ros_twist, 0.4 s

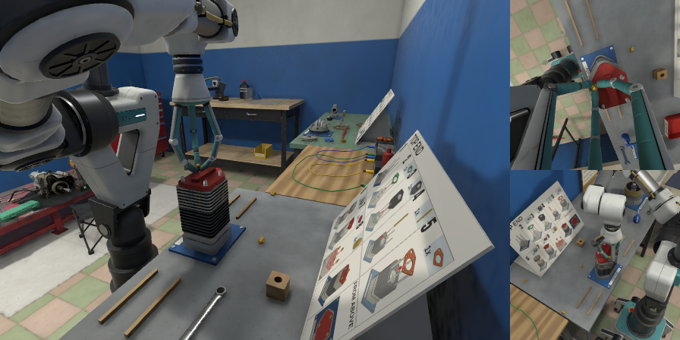R 268 14 184, 0 0 -100, 64 -77 0, 8, tips 0 -11 199, 9 5 198, -9 6 199. Camera 611 -451 392, -37 86 -36, 92 39 -2

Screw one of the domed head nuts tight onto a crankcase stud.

twist: {linear: {x: 0.000, y: -0.001, z: -0.002}, angular: {x: 0.00, y: -0.01, z: -2.01}}
gripper: {position: 0.000}
thumb: {thumb_x: 0.000, thumb_y: -0.004, thumb_z: 0.002}
index: {index_x: 0.006, index_y: 0.003, index_z: 0.002}
middle: {middle_x: -0.007, middle_y: 0.003, middle_z: 0.002}
